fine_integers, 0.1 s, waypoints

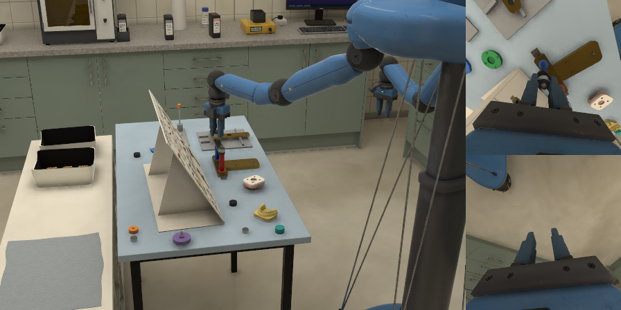R 600 -308 106, 0 0 -100, 94 34 0, 33. L 652 468 128, 0 1 -100, -86 -51 0, 24. Base. Camera -1385 1327 1065, 82 -38 -42, -41 -91 0
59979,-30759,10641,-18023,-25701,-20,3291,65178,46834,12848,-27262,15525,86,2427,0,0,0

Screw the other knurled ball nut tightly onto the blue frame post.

60013,-30729,10644,-18023,-25700,-24,3291,65133,46886,12896,-27198,15651,106,22,37,-5,1
